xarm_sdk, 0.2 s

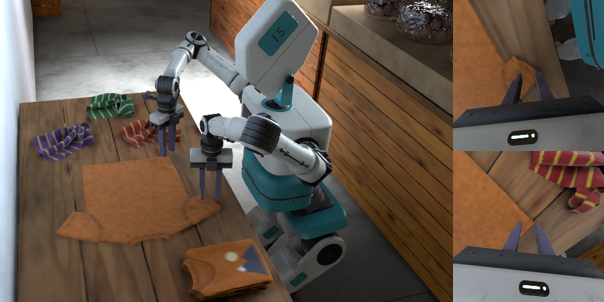R 374 -230 844, -1 0 -100, -81 -59 1, 36. L 302 66 845, 0 1 -100, -96 26 1, 35. Base. Camera 729 1347 1864, -29 -79 -53, -95 31 6
right.set_servo_cartesian([373.6, -229.8, 844.3, 179.4, 0.1, -54.0])
right.set_gripper_position(238)
left.set_servo_cartesian([302.1, 65.9, 845.1, 179.6, 0.3, -105.2])
left.set_gripper_position(235)
base.move(0.0, 0.0, 0.0)

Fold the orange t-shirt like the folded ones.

right.set_servo_cartesian([373.3, -230.7, 843.3, 179.4, 0.1, -60.0])
left.set_servo_cartesian([301.2, 66.3, 844.1, 179.6, 0.3, -97.2])
